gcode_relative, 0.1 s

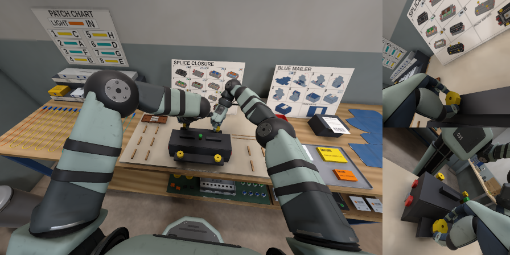R 564 -78 101, -1 0 -100, -82 58 0, 13, tips 13 22 104, 13 58 105, 6 37 53, -8 36 46. L 562 83 102, 1 0 -100, -83 -56 0, 13, tips 12 -23 105, 13 -59 105, 5 -38 53, -9 -36 47. Base. Head 6 49. Camera 132 8 585, 65 7 -75, 10 -99 0

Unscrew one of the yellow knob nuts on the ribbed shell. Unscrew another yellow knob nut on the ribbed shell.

T1 G91 G1 X0.0 Y0.0 Z0.0 A0.0 B0.0 C-0.2 S13.3
T1 M100 (thumb) 0.1 -1.6 0.2
T1 M100 (index) -0.4 1.0 0.0
T2 G91 G1 X0.7 Y-0.1 Z0.0 A0.0 B0.0 C-0.3 S13.8
T2 M100 (thumb) 0.0 1.6 0.0
T2 M100 (index) -0.1 -1.1 0.0
